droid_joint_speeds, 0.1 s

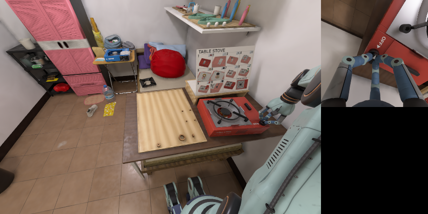R joints 58 27 85 9 63 -53, 275 -454 114, -4 1 -100, 99 -14 -4, 4, tips 0 -13 145, 5 7 144, -5 7 144. Torso joints 161. Base. Camera 58 193 610, 65 -14 -74, -21 -98 0

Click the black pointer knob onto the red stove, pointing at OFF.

[0.00, 0.00, 0.00, 0.00, 0.00, 0.00, 0.97, 0.000, -0.116, 0.082, 0.114, 0.073, 0.117, -0.110, 0.082, 0.128, 0.000, 0.000, 0.000, 0.00]
